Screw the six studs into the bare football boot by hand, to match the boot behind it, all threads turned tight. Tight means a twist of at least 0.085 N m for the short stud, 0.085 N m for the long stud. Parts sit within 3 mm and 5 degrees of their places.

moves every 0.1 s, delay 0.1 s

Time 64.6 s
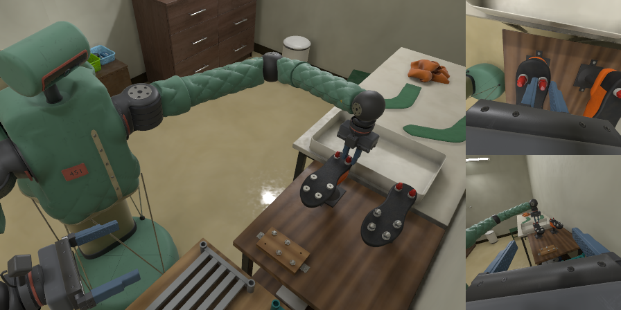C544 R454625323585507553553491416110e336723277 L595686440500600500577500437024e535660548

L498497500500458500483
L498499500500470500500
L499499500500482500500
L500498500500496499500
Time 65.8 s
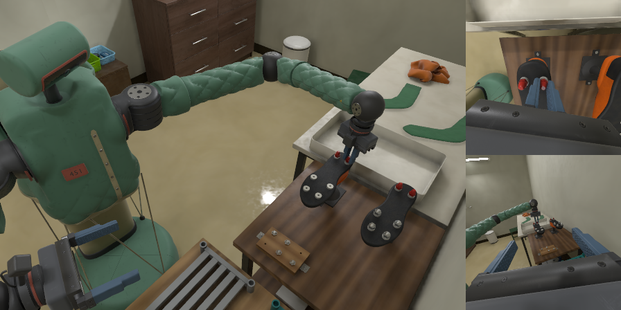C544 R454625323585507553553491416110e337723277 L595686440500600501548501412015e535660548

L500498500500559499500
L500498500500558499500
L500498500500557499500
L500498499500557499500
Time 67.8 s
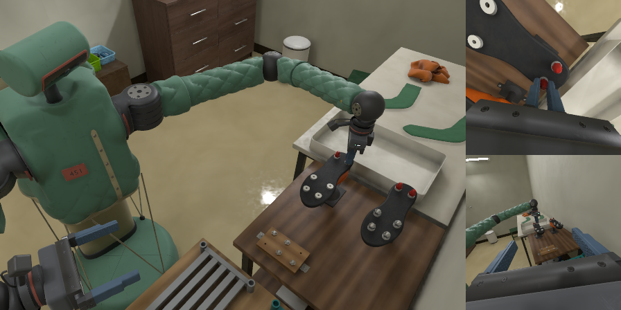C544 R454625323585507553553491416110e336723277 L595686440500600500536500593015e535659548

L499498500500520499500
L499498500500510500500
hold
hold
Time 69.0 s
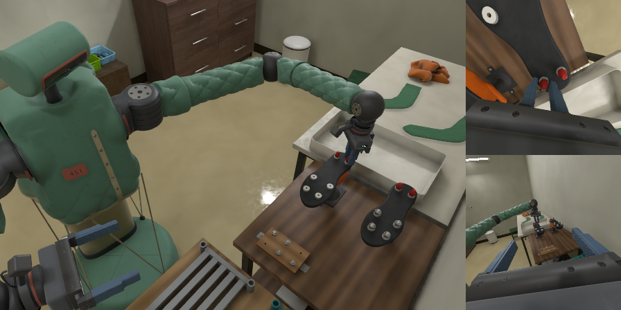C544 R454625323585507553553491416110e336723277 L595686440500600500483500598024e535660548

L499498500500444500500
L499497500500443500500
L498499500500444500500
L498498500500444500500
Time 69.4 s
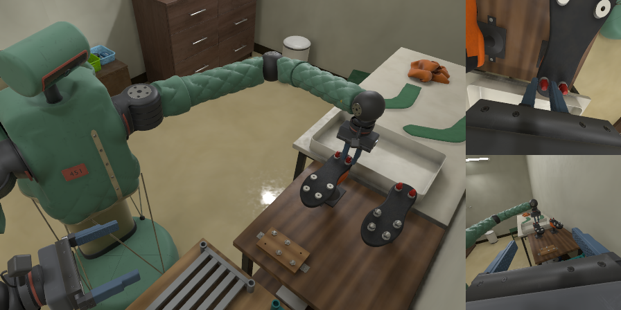C544 R454625323585507553553491416110e337723277 L595686440500600500422500563024e535659548

L498498501500443500500
L499498500500444500500
L499498500500444499500
L499498500500443499500
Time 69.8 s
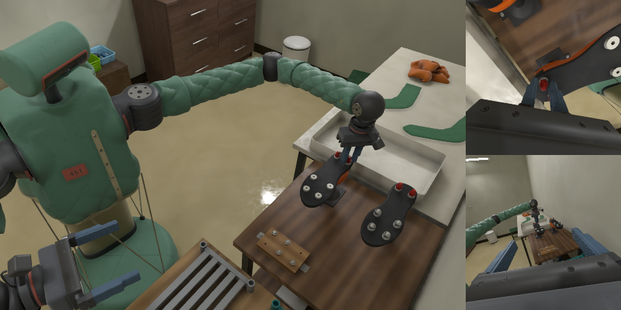C544 R454625323585507553553491416110e337723277 L595686440500600500402500478024e535660548

Re503501501 L498498500500443500500e502498496
L498498500499443500500
L499497500500444500500
L499498501500444500500
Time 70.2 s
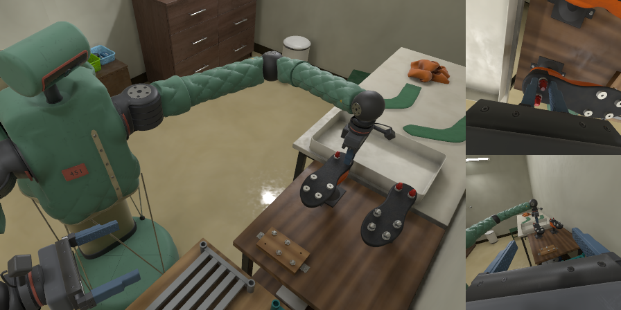C544 R454625323585507553553491416110e337723277 L595686440500600500449500414024e535659548

L499498500500443500500
L498498500500443500500
L498498500500443500500
L499498500500443500500
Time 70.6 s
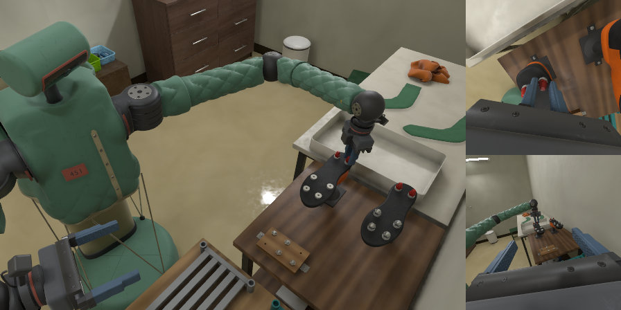C544 R454625323585507553553491416110e337723277 L595686440500600500528500404024e535660548

L499498500500444500500e503499495
L498498500500445500500
L498498500500451500500
L499499500500458500483
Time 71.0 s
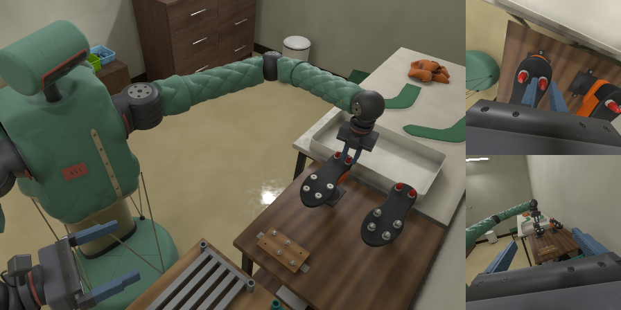C544 R454625323585507553553491416110e336723277 L595686440500600500588500452024e535659548

L499498500500469500500
L499498500500482500500
L499498500500496500500
L499498500500509499500
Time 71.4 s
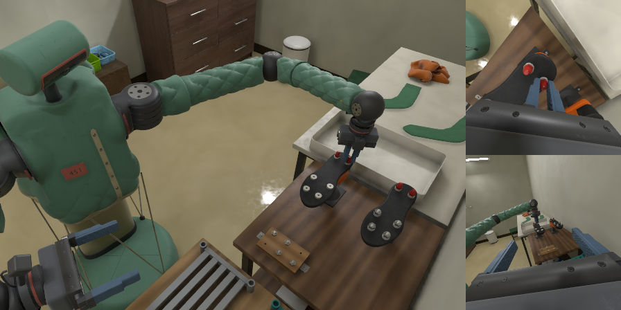C544 R454625323585507553553491416110e336723277 L595686440500600500599500488015e535660548

L499498500500523499500
L499498500500535500500
L499498500500546500500
L499498500500553499500
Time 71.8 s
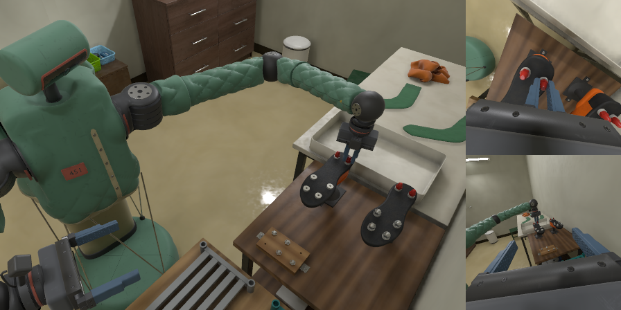C544 R454625323585507553553491416110e336723277 L595686440500600500588501453015e535660548

Re502502500 L500498500500557499500e502498496
L500498500500557500500
L500498500500557500500
L500498500500556499500
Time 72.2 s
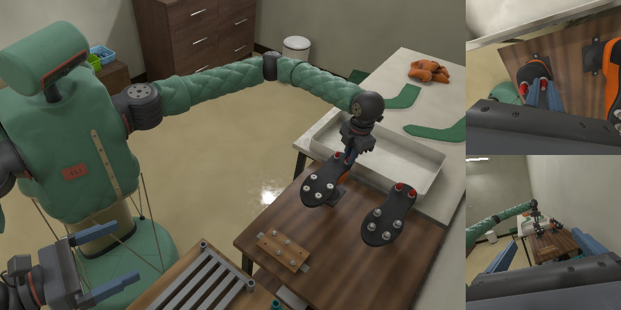C544 R454625323585507553553491416110e336723277 L595687440499600501528501404015e535659548

L500498500499557499500
L500498500499556499500
L500498500500556499500
L500498499500557499500
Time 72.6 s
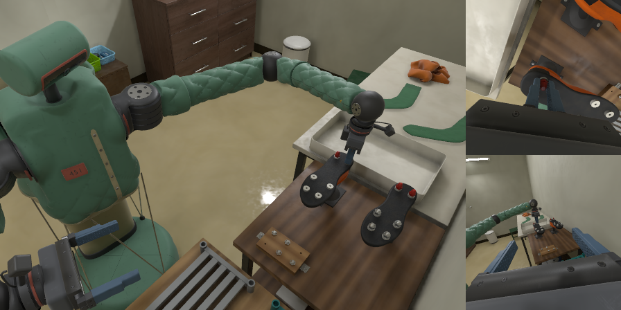C544 R454625323585507553553491416110e336723277 L595687440500600500450500414015e535660548

L500498499500557500500
Re502502500 L500498499500557500500e502498496
L500498499499558499500
L499498500499556499500
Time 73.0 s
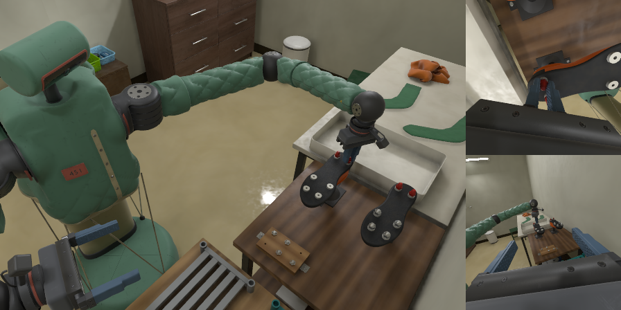C544 R454625323585507553553491416110e336723277 L595687440500600501402500478015e535659548

L499498500500556499500
L499498499500557500500
L499498499500557500500
L499498499499557500500
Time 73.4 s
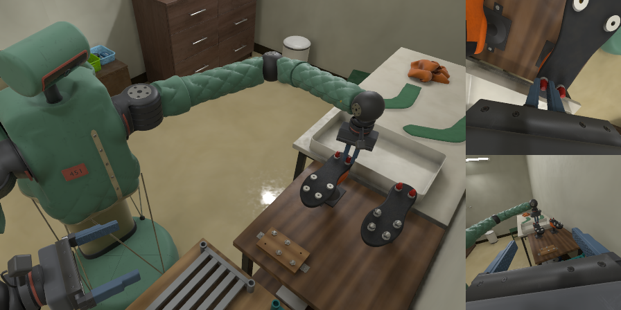C544 R454625323585507553553491416110e336723276 L595687440500600501417499556015e535660548

L499498499499556500500
L499498500500556499500
L499498500500557499500e503499495
L499498500500556500500
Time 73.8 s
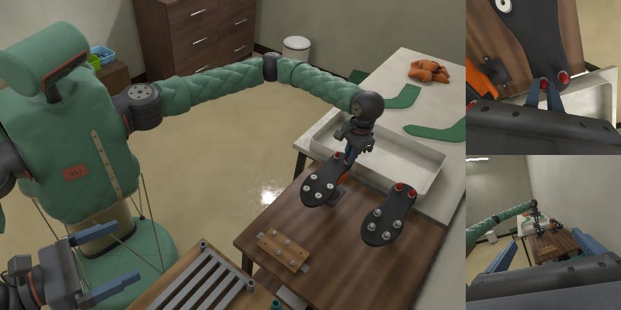C544 R454625323585507553553491416110e336723276 L595687440500600500483500598015e535660548

L499498500500551500500
L499498500500543500500
L499498500500531500500
L499498500500518499500
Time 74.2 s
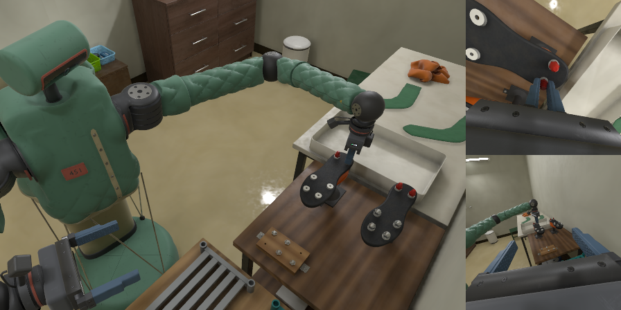C544 R454625323585507553553491416110e336723277 L595687440500600500549500587015e535660548

L499498500500509499500
hold
L499498500500500500500
hold
L499498500500499500510
L499498500500494500509
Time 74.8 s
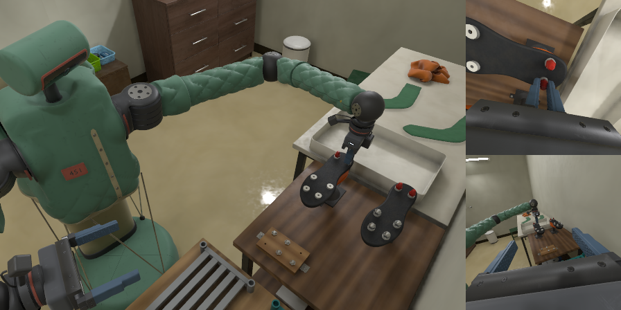C544 R454625323585507553553491416110e336723277 L595687440500600500558500581015e535660548

L499498500500488500500
L499498500500476499500
L499498500500465499500
L498497500499455500500
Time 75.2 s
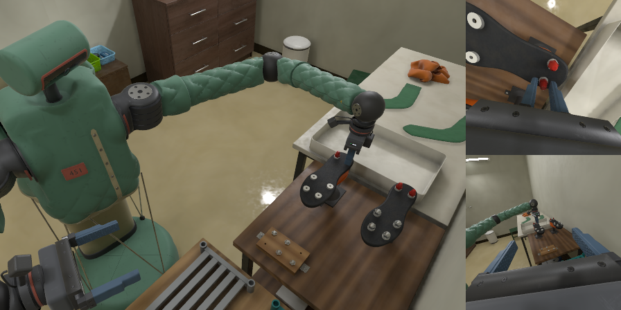C544 R454625323585507553553491416110e336723277 L595687440500600500542500591024e535660548

Re503502500 L498497500499448500500e503498496
L499498500500445500500
L499498500500444500500
L498499500500443500500
